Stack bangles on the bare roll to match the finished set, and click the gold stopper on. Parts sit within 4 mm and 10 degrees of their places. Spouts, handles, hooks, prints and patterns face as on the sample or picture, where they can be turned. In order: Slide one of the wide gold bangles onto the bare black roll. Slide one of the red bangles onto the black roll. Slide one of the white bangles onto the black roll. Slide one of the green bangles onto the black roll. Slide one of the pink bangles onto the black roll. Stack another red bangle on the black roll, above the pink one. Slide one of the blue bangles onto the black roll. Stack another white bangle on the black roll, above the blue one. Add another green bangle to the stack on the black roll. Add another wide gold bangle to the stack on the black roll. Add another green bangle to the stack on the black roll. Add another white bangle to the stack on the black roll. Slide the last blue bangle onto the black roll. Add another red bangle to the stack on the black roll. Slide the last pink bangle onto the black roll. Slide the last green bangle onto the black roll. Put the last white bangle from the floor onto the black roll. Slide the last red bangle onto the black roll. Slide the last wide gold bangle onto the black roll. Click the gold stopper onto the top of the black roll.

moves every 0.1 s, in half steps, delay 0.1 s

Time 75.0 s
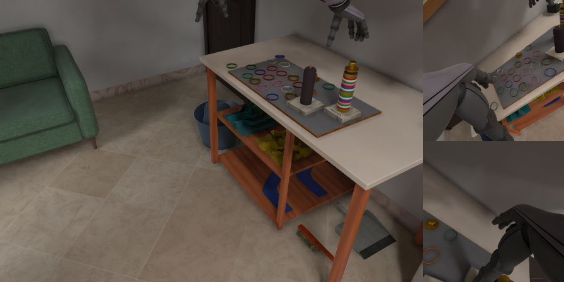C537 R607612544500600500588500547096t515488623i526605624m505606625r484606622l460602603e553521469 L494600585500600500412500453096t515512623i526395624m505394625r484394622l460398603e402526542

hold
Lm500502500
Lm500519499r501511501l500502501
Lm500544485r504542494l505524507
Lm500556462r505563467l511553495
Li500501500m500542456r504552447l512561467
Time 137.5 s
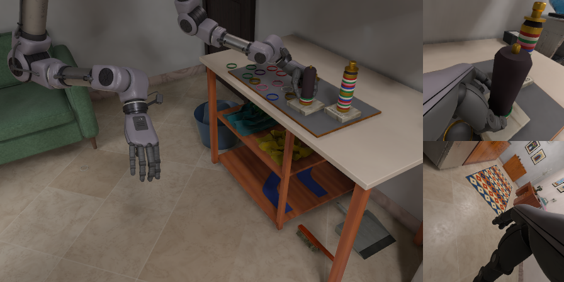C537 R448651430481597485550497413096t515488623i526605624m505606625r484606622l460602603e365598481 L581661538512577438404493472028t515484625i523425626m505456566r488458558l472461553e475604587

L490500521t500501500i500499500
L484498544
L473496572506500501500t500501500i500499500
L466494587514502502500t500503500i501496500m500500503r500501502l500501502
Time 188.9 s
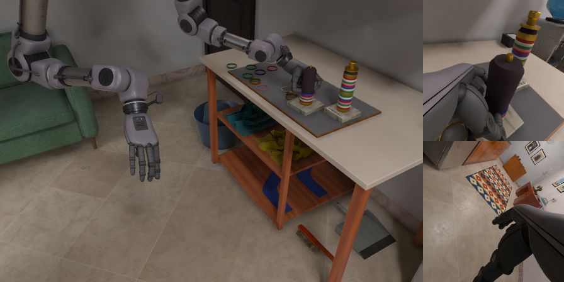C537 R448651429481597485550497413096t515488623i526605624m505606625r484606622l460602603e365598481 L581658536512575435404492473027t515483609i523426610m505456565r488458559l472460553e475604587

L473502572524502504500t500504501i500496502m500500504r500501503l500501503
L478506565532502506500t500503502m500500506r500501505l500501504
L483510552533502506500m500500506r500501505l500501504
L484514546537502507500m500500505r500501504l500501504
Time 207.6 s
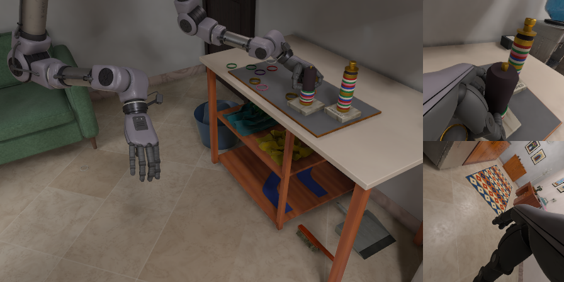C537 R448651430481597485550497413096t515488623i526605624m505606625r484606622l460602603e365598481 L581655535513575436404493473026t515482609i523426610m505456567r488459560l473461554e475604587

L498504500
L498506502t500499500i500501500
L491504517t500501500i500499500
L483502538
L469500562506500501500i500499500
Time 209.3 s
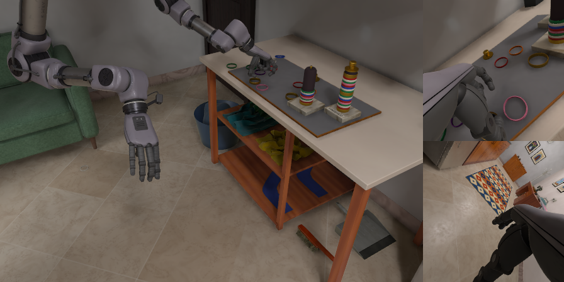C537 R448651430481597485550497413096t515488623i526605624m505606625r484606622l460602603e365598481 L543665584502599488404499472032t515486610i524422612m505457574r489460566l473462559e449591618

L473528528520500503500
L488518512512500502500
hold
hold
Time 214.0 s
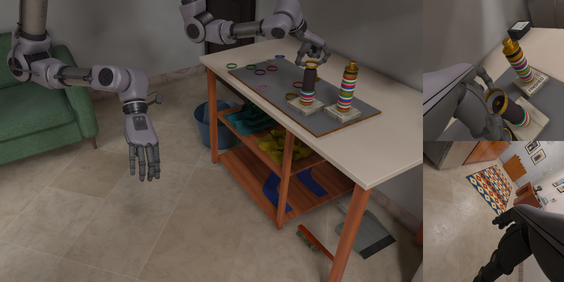C537 R448651430481597485550497413096t515488623i526605624m505606625r484606622l460602603e365598481 L581632536500600500404501472028t515483609i524424610m505457567r488459560l473461555e484602561

L500510502494500499500
L500520502486500498500
L499524504476500496500
L499522504467500494500
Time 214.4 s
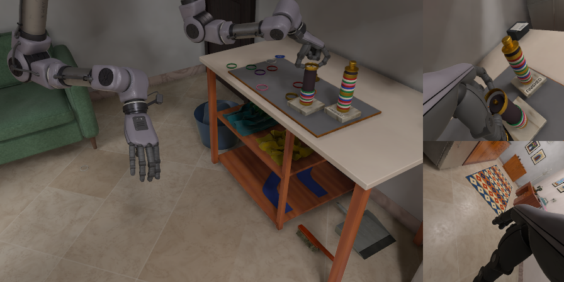C537 R448651430481597485550497413096t515488623i526605624m505606625r484606622l460602603e365598481 L581634536502600494404500472028t515483609i524424610m505457567r488459560l473461555e483603563

L499520504463500493500
L499520504461500493500
L500518502461500493500
L500518502463498493500
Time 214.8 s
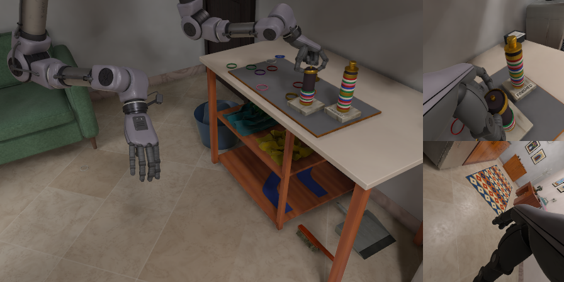C537 R448651430481597485550497413096t515488623i526605624m505606625r484606622l460602603e365598481 L581639535506594467404497472028t515483609i524424610m505457567r488459560l473461555e480604575

L500518502463498493500
L500522502463498493500
L498538502465498494500
L498554500470498495500
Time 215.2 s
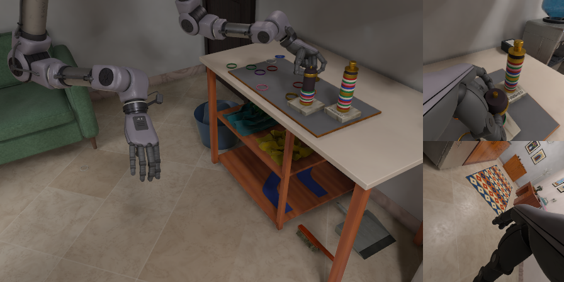C537 R448651430481597485550497413096t515488623i526605624m505606625r484606622l460602603e365598481 L581642535511582444404494473029t515484609i523425610m505456566r488459560l473461555e477603586

L500556500482498497500
L500554500
L500538500
L500522500
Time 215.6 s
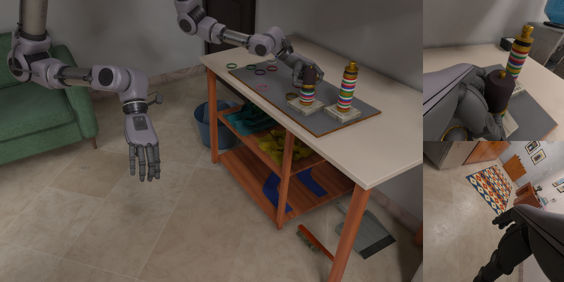C537 R448651430481597485550497413096t515488623i526605624m505606625r484606622l460602603e365598481 L581653535513575435404492472028t515484609i524424610m505456567r488459560l473461555e475604588

hold
hold
hold
L498504500t501497500i500503499
L495504503t500499500i500501500
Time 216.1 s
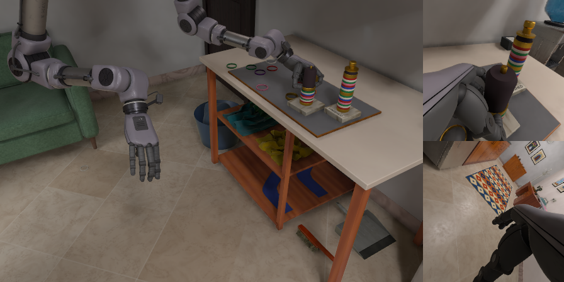C537 R448651430481597485550497413096t515488623i526605624m505606625r484606622l460602603e365598481 L581654535513575435404493472028t515484609i524424610m505456566r488459560l473461555e475604587

L489502518t500500501i500499500
L481500541502500502500t500501501
L471498570506500501500t500501502i500499500
L464498589510498502500t500502502i500498501m500500501r500500501l500500501
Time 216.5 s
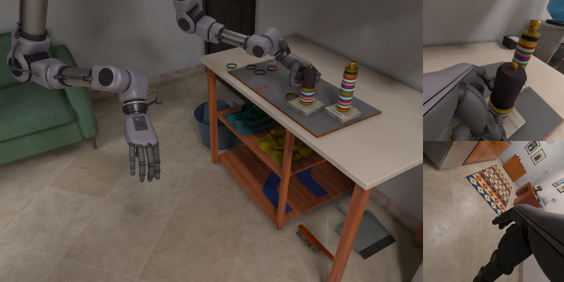C537 R448651429481597485550497413096t515488623i526605624m505606625r484606622l460602603e365598481 L579654540512576436404492472029t515484610i524423610m505457567r488459560l473461555e474603591

L457504594516496503500t500501500m500500504r500501503l500501503
L452510597521496506500m500500505r500501504l500501504
L451514595523496506500m500500505r500501504
L450512597523494506500r500500503l500500502
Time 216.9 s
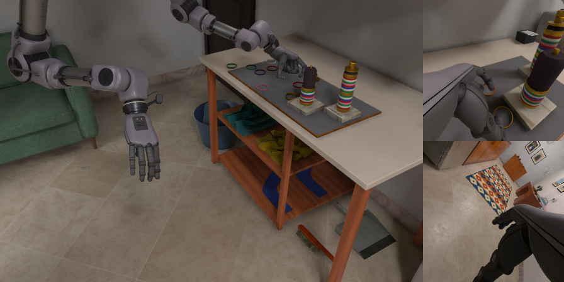C537 R448651430481597485550497413096t515488623i526605624m505606625r484606622l460602603e365598481 L569656561512584446405493469032t515486610i524422611m505457571r489460563l473462558e467598608

L451512595524494504500m500500502
L453514595523494506500r500500501
L453514595523494506500m500500501
L453514595523494506500
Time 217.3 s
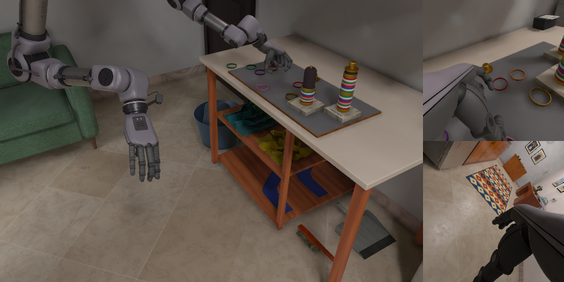C537 R448651430481597485550497413096t515488623i526605624m505606625r484606622l460602603e365598481 L559659582510592462407495464032t515486610i524422611m505457574r489460566l473462559e461589623

L453514593523494506500
L450514597523494508500
L450514597523494508500
L452514597523494508500
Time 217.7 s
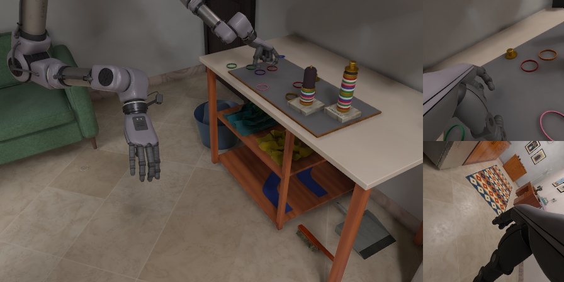C537 R448651430481597485550497413096t515488623i526605624m505606625r484606622l460602603e365598481 L549662602507597478409497459032t515486610i524422611m505457574r489460566l473462559e458579635

L453516595523494508500
L456518590523494508500
L464524569521494508500
L473528548517494507500
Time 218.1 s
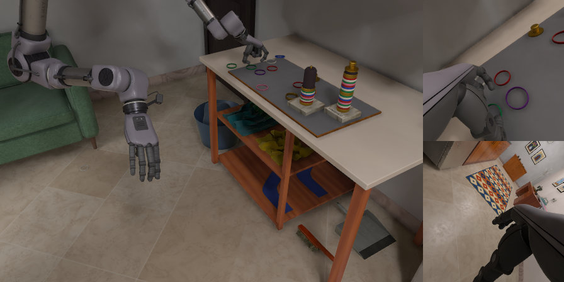C537 R448651430481597485550497413096t515488623i526605624m505606625r484606622l460602603e365598481 L539665623502600495411499455032t515486610i524422611m505457574r489460566l473462559e457569642

L488520522
L497508506
hold
L500500500
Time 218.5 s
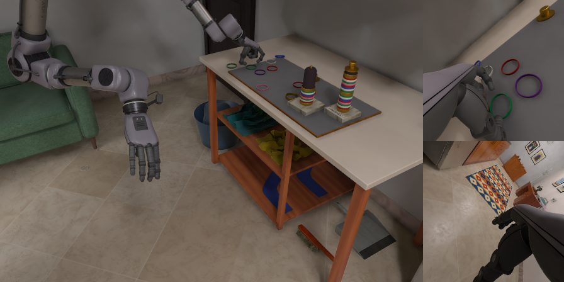C537 R448651430481597485550497413096t515488623i526605624m505606625r484606622l460602603e365598481 L537669627500600500412500453032t515486610i524422611m505457574r489460566l473462559e455571641

L500502500
L500510502
L500520502
L500524500
L500520498
